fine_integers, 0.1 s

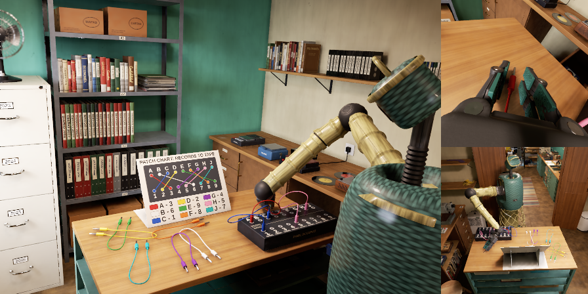R 774 -513 851, 37 -73 -57, -89 -46 2, 31. Camera -149 907 1575, 64 -72 -26, -74 -67 5
77425,-51318,85131,20744,-12500,10650,3060

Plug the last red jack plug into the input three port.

77425,-51352,85070,20748,-12490,10631,0
